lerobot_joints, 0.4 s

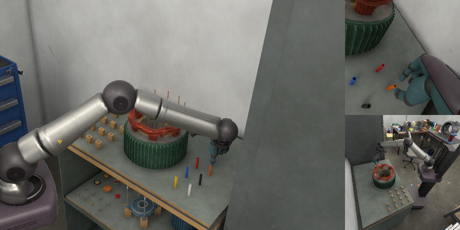R joints 12 58 -11 53 50 66 -92, 711 -76 90, -1 0 -100, 57 82 0, 9, tips 15 30 124, 15 63 125, 6 43 75, -10 40 66, -22 39 59. Torso joints 638. Base. Camera 18 -918 951, 43 72 -54, 88 -47 7
{"j1.pos": 11.6, "j2.pos": 58.0, "j3.pos": -11.1, "j4.pos": 52.8, "j5.pos": 49.6, "j6.pos": 66.2, "j7.pos": -91.6, "grip.pos": 9, "thumb_x.pos": 14.9, "thumb_y.pos": 29.7, "thumb_z.pos": 124.3, "index_x.pos": 15.4, "index_y.pos": 63.4, "index_z.pos": 125.3, "middle_x.pos": 6.3, "middle_y.pos": 43.4, "middle_z.pos": 74.6, "ring_x.pos": -10.1, "ring_y.pos": 40.2, "ring_z.pos": 65.8, "little_x.pos": -21.6, "little_y.pos": 39.3, "little_z.pos": 59.0, "t1.pos": 638.0, "forward.pos": 0.0, "left.pos": 0.0, "turn_left.pos": 0.0}

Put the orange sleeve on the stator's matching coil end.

{"j1.pos": 11.7, "j2.pos": 59.6, "j3.pos": -10.3, "j4.pos": 53.6, "j5.pos": 50.0, "j6.pos": 64.1, "j7.pos": -93.2, "grip.pos": 8, "thumb_x.pos": 14.9, "thumb_y.pos": 32.1, "thumb_z.pos": 124.3, "index_x.pos": 15.3, "index_y.pos": 61.7, "index_z.pos": 125.3, "middle_x.pos": 6.3, "middle_y.pos": 43.2, "middle_z.pos": 75.0, "ring_x.pos": -10.2, "ring_y.pos": 40.1, "ring_z.pos": 65.7, "little_x.pos": -21.1, "little_y.pos": 39.4, "little_z.pos": 58.8, "t1.pos": 638.0, "forward.pos": 0.0, "left.pos": 0.0, "turn_left.pos": 0.0}
